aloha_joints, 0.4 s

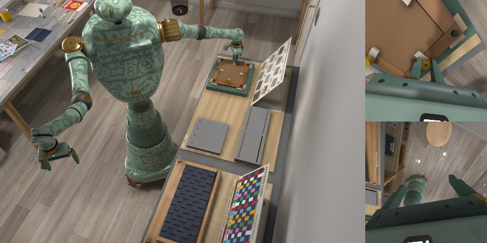R joints 75 -4 37 55 68 160 78, 576 -360 402, 0 1 -100, 0 -100 -1, 110. L joints -45 35 73 41 83 -85 -161, -175 708 85, 0 -1 -100, -100 5 0, 23. Torso joints 490. Base. Camera 1355 40 1510, -61 10 -79, 24 97 -6
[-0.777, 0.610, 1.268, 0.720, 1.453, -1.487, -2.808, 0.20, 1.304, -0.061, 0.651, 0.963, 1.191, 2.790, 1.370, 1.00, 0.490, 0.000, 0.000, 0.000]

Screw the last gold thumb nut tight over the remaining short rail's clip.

[-0.775, 0.613, 1.271, 0.709, 1.451, -1.486, -2.740, 0.31, 1.304, -0.060, 0.650, 0.962, 1.193, 2.790, 1.371, 1.00, 0.490, 0.000, 0.000, 0.000]
